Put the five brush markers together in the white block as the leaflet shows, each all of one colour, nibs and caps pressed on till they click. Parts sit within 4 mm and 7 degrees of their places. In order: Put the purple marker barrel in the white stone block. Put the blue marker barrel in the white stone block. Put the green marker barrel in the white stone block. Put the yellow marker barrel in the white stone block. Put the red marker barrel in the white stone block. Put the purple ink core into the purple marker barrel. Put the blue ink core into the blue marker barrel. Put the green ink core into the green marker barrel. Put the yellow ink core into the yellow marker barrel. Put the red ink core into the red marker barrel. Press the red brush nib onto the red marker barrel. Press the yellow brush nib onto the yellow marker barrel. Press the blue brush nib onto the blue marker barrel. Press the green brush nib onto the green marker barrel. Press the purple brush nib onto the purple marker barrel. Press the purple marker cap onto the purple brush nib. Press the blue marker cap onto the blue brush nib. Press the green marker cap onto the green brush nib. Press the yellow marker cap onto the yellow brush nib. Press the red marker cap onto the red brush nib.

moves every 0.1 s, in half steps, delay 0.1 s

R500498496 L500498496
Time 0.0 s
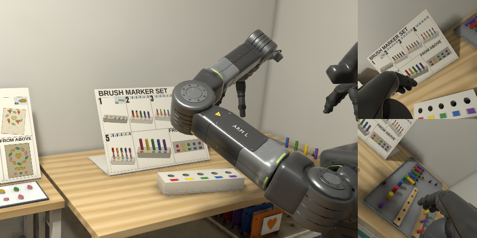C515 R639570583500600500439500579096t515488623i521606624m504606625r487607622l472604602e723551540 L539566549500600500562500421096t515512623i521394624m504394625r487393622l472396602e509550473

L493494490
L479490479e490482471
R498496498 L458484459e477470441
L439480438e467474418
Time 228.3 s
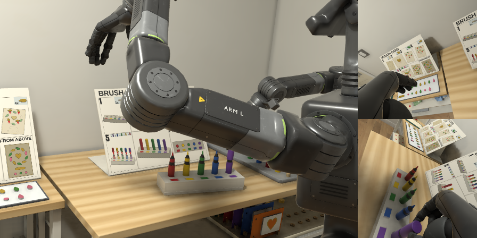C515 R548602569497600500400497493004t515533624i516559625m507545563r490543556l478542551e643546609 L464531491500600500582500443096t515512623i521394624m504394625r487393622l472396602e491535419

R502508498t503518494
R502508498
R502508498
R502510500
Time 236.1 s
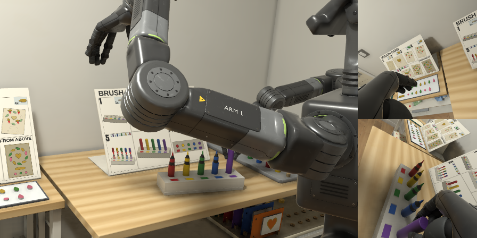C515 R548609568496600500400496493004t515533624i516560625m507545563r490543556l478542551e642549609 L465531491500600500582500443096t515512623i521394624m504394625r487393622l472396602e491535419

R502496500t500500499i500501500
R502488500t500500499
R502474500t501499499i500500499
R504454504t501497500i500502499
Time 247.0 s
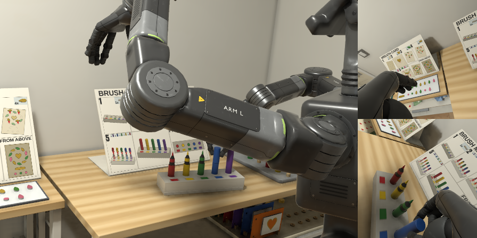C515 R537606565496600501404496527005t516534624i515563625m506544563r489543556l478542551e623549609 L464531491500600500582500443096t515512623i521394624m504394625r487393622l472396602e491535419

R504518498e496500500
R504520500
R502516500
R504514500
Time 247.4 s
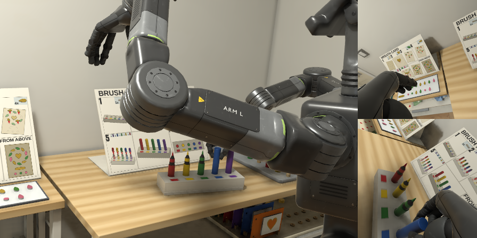C515 R537609564496600501404496527001t515536623i516560624m506544562r489543556l478542551e622549609 L464531491500600500582500443096t515512623i521394624m504394625r487393622l472396602e491535419

R504514500
R504518500
R502498500500500500500
R504498500500500498500
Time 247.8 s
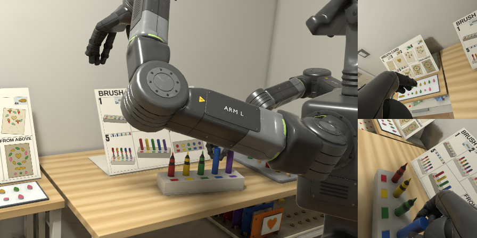C515 R536609564495600501404495527002t515535623i516560624m506545562r489543556l478542551e622550609 L465531490500600500582500443096t515512623i521394624m504394625r487393622l472396602e491535419

hold
hold
hold
hold
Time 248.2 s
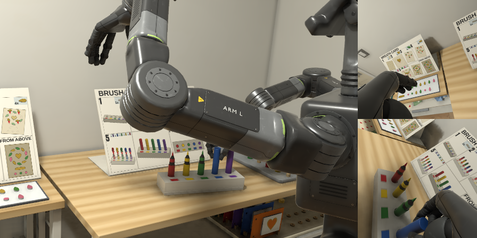C515 R537609565496600501404496527004t514534623i516561624m506545562r489543556l478542551e622549609 L464531491500600500582500443096t515512623i521394624m504394625r487393622l472396602e491535419

R504498500i503485495
R504496500t501508498i501493498
Rt500501500i500499500
R502494500t500499500i500500499
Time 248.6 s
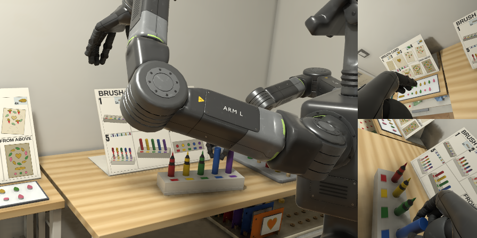C515 R537609565496600501404496527006t514532624i516563625m506545562r489543556l478542551e622549609 L464531491500600500582500443096t515512623i521394624m504394625r487393622l472396602e491535419

R502486500i500500499
R502474498t500499499i500501499
R502454498500500500500t500497499i500503500
R504442502t501491500i500508501m500499505r500499502l501498502
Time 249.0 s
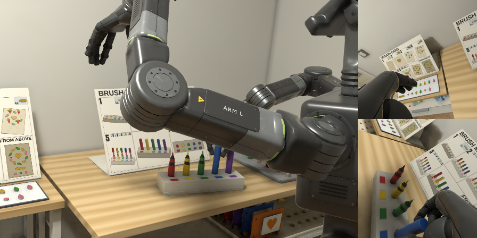C515 R537605564496600501404496527010t514530624i515565624m506545562r489543556l478542551e622548609 L464531491500600500582500443096t515512623i521394624m504394625r487393622l472396602e491535419

R513442519i500508501m500498507r500498506l500499503
R524456539500500498500i500504501m500499509r500499504l501498506
R538480564m500500506e578500503
R549504583m500501504r500500502l500500502
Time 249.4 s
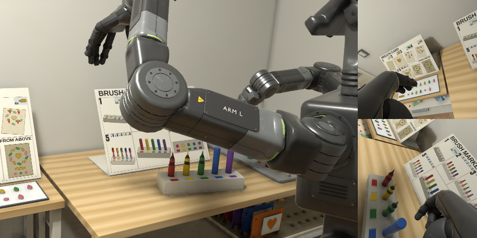C515 R540595570497600501404496527021t515522624i515572625m506543571r490541561l478540556e629544609 L464531491500600500582500443096t515512623i521394624m504394625r487393622l472396602e491535419

R555518591l500500502
R555524591500500498500m500500502r500500502
R555524591r500500502l501499502
R553524591500500498500r500500502
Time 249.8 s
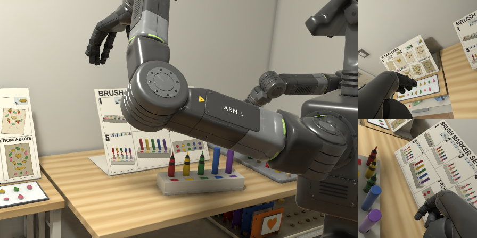C515 R551599589498600501404497527021t515521624i515572625m506543574r490541563l478539558e649549608 L465531491500600500582500443096t515512623i521394624m504394625r487393622l472396602e491535419

R553524589r500500502
R555524591500500498500l500500501
R553524589r500499501
R553524591
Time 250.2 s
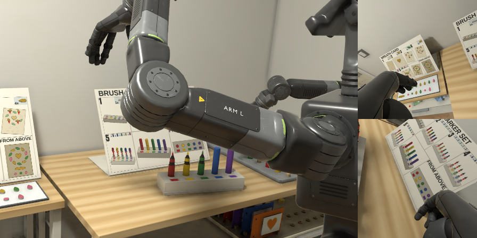C515 R562605609499600500404499527021t515521624i515572625m506543574r490541565l479539560e664555603 L465531491500600500582500443096t515512623i521394624m504394625r487393622l472396602e491535419

R553524591500500498500r500499501
R553526589
R549532583
R544536573
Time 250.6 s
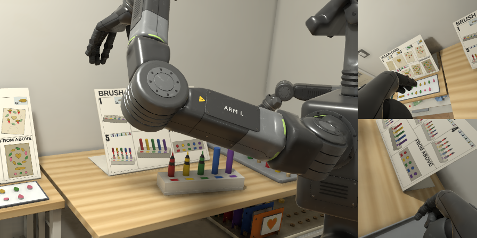C515 R573610628499600500404499527021t515521624i515572625m506543574r490540566l478539560e671557600 L465531491500600500582500443096t515512623i521394624m504394625r487393622l472396602e491535419

R531534550
R516526527502502498500
R506514508
hold
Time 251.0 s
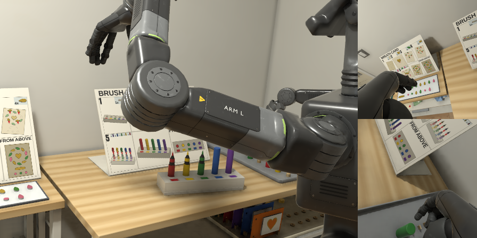C515 R579617637500600500404500528021t515521624i515572625m506543574r490540566l478539560e672558599 L465531491500600500582500443096t515512623i521394624m504394625r487393622l472396602e491535419

hold
R500496498
hold
R498500498
R496504498
R496510498
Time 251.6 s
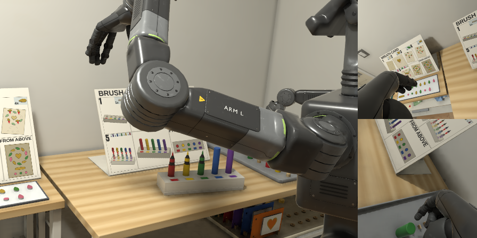C515 R579618638500600500404500528021t515521624i515572625m506543574r490540566l478539560e672558599 L465531491500600500582500443096t515512623i521394624m504394625r487393622l472396602e491535419

R496518498
R498524498
R500526498
R502520498t500504500i499495500
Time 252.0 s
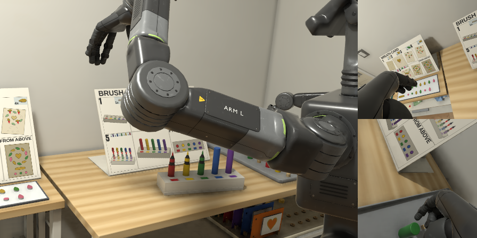C515 R578622638500600500404500528021t515521624i515572625m506543574r490540566l478539560e671558600 L465531491500600500582500443096t515512623i521394624m504394625r487393622l472396602e491535419

R500510498
R500502498i500495500
R500500498t500503501i500494500
Rt500503501i500494500
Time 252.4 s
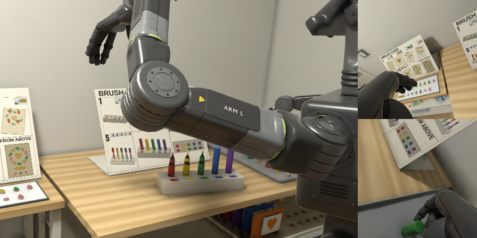C515 R578625638500600500404500528015t515525624i515567626m506543574r490540566l478539560e670558600 L465531491500600500582500443096t515512623i521394624m504394625r487393622l472396602e491535419

Rt500504500i500494500
Rt500506500i501494500
Rt500503500i500498500
Rt501508498i502492497m500500499r500500499l501500499
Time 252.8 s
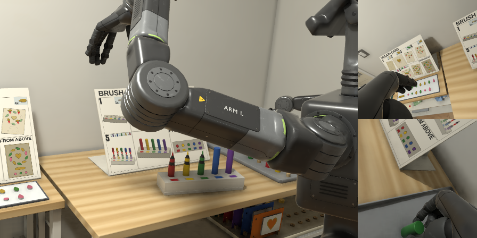C515 R578625638500600500404500528009t515528625i515562626m506543574r490540566l478539560e670558600 L465531491500600500582500443096t515512623i521394624m504394625r487393622l472396602e491535419

Rt502515495i503484494m500500497r500500497l501500497
Rt502521493i504479492
R498498496m500500497r500500497l501500497
R498496496m500500497r500500497l501501497
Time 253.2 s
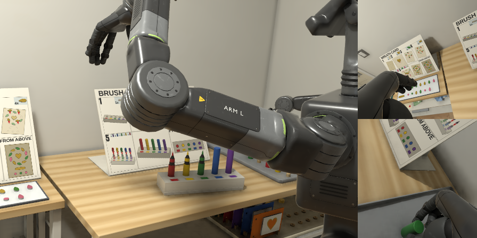C515 R578625638500600500404500528007t515530624i518560626m506543572r490540563l479539557e670558600 L465531491500600500582500443096t515512623i521394624m504394625r487393622l472396602e491535419

Ri501480492m500500497
Rm500500497r500500497l500500498
Rt503520494m500500497r500501497l500500498
hold
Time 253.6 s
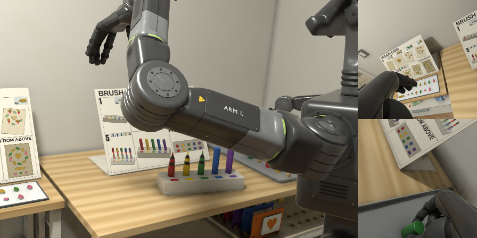C515 R578625637500600500404500528007t515530624i516560625m507543568r490540560l479539554e670558600 L465531491500600500582500443096t515512623i521394624m504394625r487393622l472396602e491535419

Rt503520493m500500497r500501498l500501498
R500490498
R500480496
R495464490m500501498r500501499l500501499
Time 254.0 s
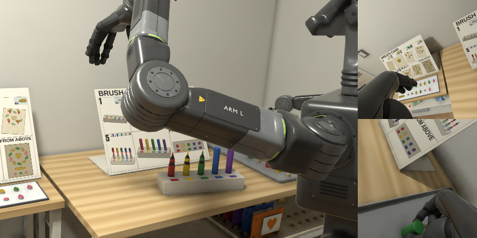C515 R578624637500600500404500528007t516530624i516560625m507543565r490541558l479540552e670558600 L465531491500600500582500443096t515512623i521394624m504394625r487393622l472396602e491535419

R487450479
R471446456500498500500
R456450431m500501499r500501499l500501499
R445456417
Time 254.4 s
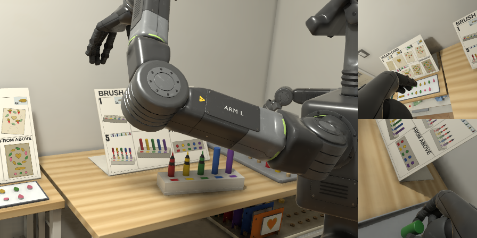C515 R573615631500600500404500527007t516530624i516560625m507545563r490542557l478541551e670558600 L465531491500600500582500443096t515512623i521394624m504394625r487393622l472396602e491535419

R439462410500500502500
R437466410
R437468408
R439466410e443484523
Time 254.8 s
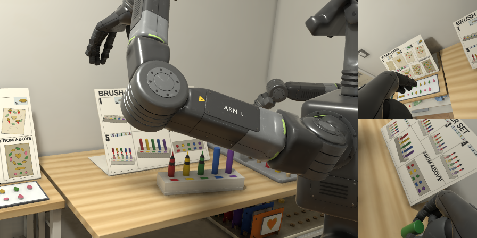C515 R561607613499600501404499527008t516530624i516560625m507545563r490542556l478542551e664557603 L465531491500600500582500443096t515512623i521394624m504394625r487393622l472396602e491535419

R439466408500500502500e433478522
R439466408
R439468408
R437464408t500520494r499501500
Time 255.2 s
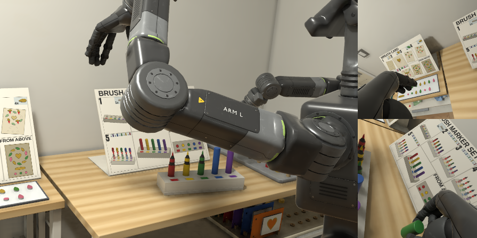C515 R548600594498600501404498527008t516530624i516560625m507545563r490542556l478542551e650553608 L464531491500600500582500443096t515512623i521394624m504394625r487393622l472396602e491535419

R439468410500500502500
R439468408
R441470410e394468492
R443476413e397470486
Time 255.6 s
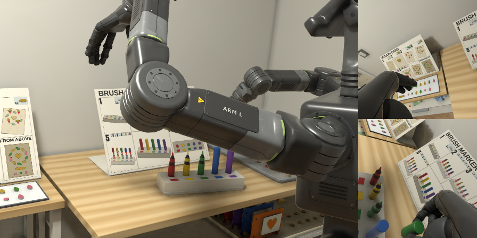C515 R534594575498600501404498527008t515530624i516560625m507545563r490543556l478542551e630549610 L464531491500600500582500443096t515512623i521394624m504394625r487393622l472396602e491535419

R449486421502500502500e403480480
R463502442e429494484
R478508467e459498490
R495508488
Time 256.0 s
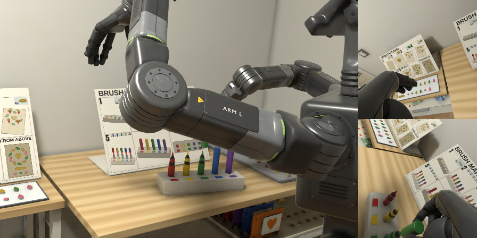C515 R524592560497600502404497527008t515530624i516560625m507545563r490543556l478542551e610544606 L464531491500600500582500443096t515512623i521394624m504394625r487393622l472396602e491535419

hold
hold
R502498500
hold
